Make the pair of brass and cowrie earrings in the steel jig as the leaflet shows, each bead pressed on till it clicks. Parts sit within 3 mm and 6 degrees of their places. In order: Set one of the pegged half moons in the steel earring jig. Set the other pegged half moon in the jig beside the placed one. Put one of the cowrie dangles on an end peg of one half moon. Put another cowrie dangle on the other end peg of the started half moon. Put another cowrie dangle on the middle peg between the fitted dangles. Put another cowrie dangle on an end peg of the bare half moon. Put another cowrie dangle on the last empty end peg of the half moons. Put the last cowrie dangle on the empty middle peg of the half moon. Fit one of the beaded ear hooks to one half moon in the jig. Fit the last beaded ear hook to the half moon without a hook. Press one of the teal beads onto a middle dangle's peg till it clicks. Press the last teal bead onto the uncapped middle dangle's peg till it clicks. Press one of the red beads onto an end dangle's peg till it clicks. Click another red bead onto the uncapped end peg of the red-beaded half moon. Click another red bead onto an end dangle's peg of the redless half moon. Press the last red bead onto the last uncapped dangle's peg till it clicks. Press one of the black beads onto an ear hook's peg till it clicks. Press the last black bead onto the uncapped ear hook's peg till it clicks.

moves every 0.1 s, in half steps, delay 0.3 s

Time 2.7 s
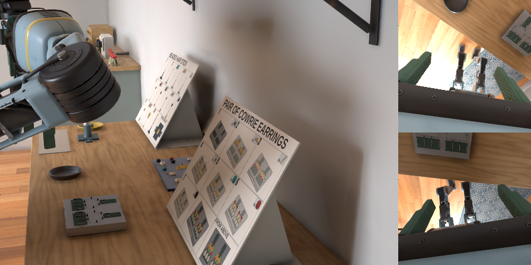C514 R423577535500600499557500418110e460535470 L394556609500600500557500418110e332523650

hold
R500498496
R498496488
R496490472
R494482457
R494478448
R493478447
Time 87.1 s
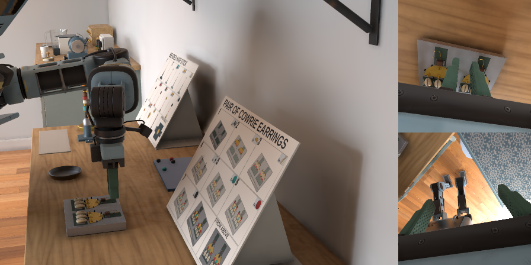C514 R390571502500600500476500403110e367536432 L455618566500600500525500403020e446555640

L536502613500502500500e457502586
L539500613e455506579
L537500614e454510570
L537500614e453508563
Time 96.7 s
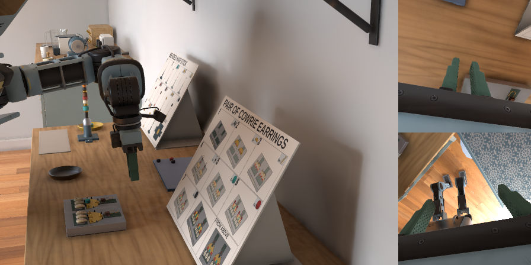C514 R390571502500600500476500403110e367536432 L465617594507600502525500403020e437556665

L594500580502502495500
L593500578503502494500
L593502578502500492500
L594508580502500492500e505504493
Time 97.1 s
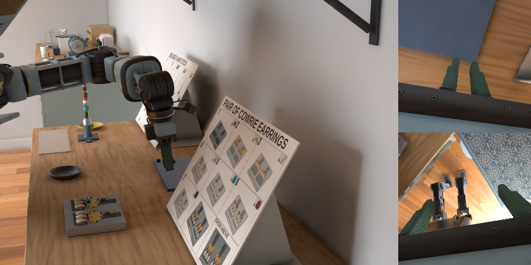C514 R390571502500600500476500403110e367536432 L486617612511599503524500403020e433557672

L591516579502502492500e512506484
L581522569501502493500e514512480
L566526555502500495500
L546520536502500495500
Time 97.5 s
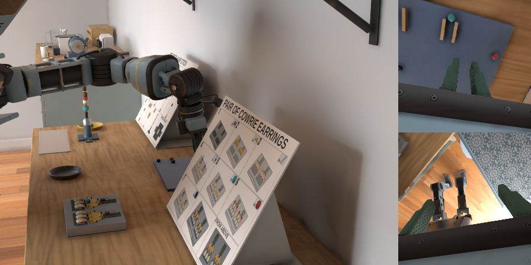C514 R390571502500600500476500403110e367536432 L507618630516599504523501403020e433559672

L529514518
L513508506
hold
hold
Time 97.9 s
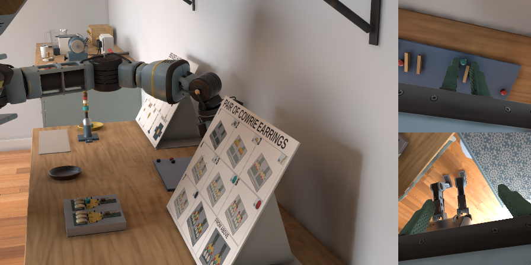C514 R390571502499600500476500403110e367536432 L519623641519598505523500403020e436562668

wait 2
L500506500
L500512500
L499514498
L499512498
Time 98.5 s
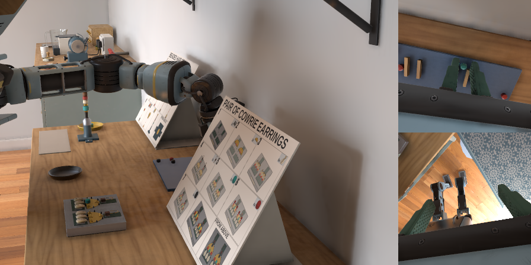C514 R390571502500600500476500403110e367536432 L520624642520598505523500403020e437563667

L500508500
L500504500
hold
L500500500500500500480
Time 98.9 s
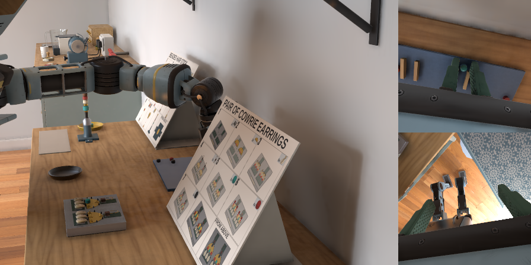C514 R390571502500600500476500403110e367536432 L520627642520598505523500403020e437564667

hold
hold
hold
hold
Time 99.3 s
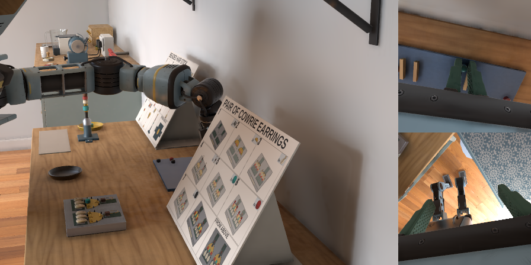C514 R390571502500600500476500403110e367536432 L520627642520598505523500403011e437564667

hold
L500492500
L499482498
L491468489
L482458476
L465458458
L449470439
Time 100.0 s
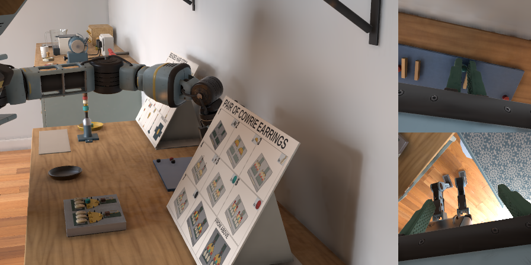C514 R390571502500600500476500403110e367536432 L520625641520598505523500403011e437563667

L435484422
L426496411e496486505
L425500409500498500500e503488494
L424500407e508492486
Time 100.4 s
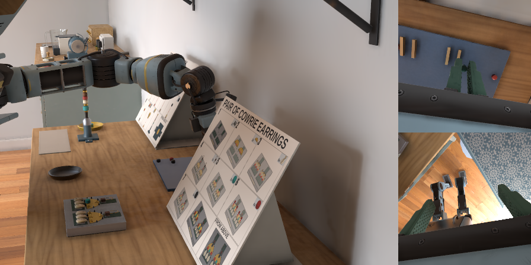C514 R390571502499600500476500403110e367536432 L513617632520598505523500403011e435559670

L424500407e511490480
L423500408
L424500407498498501500
L424502407
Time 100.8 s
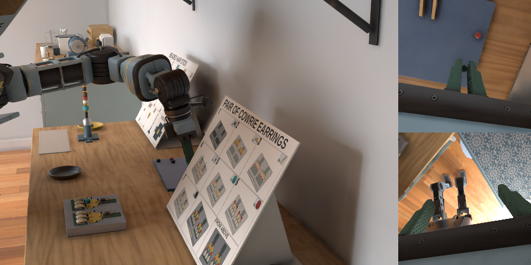C514 R390571502500600500476500403110e367536432 L496616612521598506524501403011e435557669

L424502407
L424500407e527486434
L425500409
L425500409501498502500
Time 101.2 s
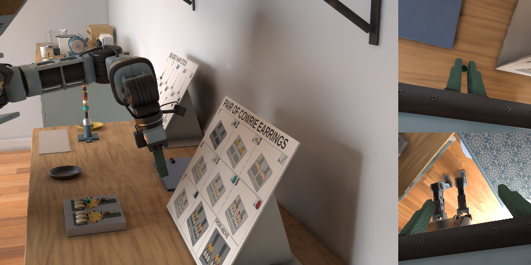C514 R390571502500600500476500403110e367536432 L479616592520598505525500403011e439555661

L425506409
L426510411
L434514420
L446516434e505502428
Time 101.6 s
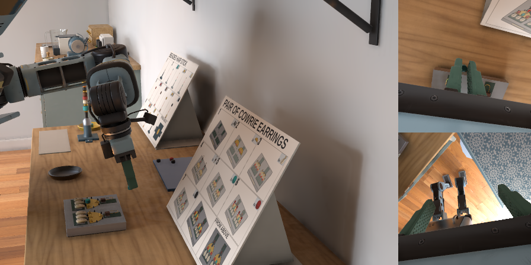C514 R390571502499600500476500403110e367536432 L462616571520598506525501403011e444553645

L465514455e502502451
L480510472e500500472
L491504489498498501500e500504488
L496500498e500498500
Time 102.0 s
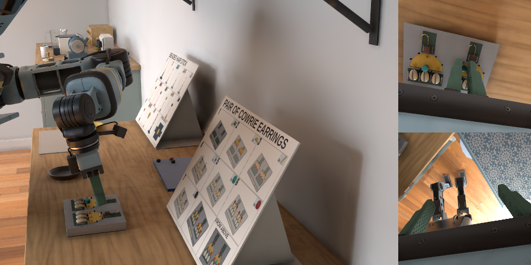C514 R390571502500600500476500403110e367535432 L447619554520598506526501403011e447554627

Le500502500
hold
hold
L502504499
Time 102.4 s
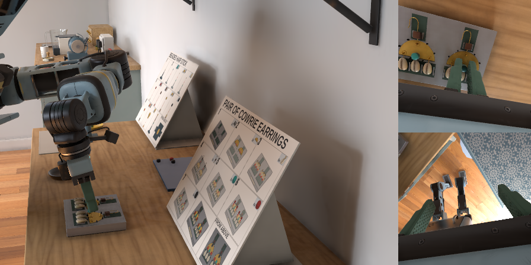C514 R390571502499600500476500403110e367536432 L444621550519598506527501404011e447554623

L500508500
L500508500
L500504500
L500504500
